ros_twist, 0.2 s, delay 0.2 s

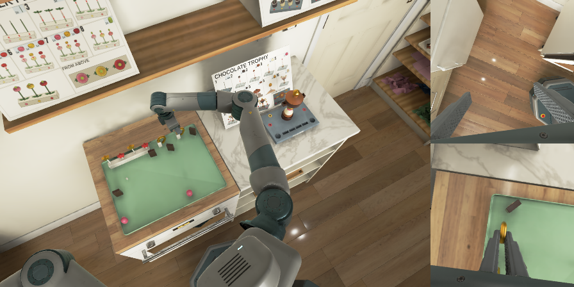R 627 -439 943, -9 -14 -99, -85 53 0, 11. L 560 554 1071, 0 0 -100, 0 -100 0, 128. Base. Camera 119 8 2063, 25 -38 -89, -85 -52 -2

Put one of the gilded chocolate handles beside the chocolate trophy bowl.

right_twist: {linear: {x: -0.068, y: -0.044, z: 0.117}, angular: {x: 0.00, y: 0.00, z: 0.00}}
right_gripper: {position: 0.007}
left_twist: {linear: {x: 0.000, y: 0.000, z: 0.000}, angular: {x: 0.00, y: 0.00, z: 0.00}}
left_gripper: {position: 0.128}
cmd_vel: {linear: {x: 0.000, y: 0.000}, angular: {z: 0.00}}
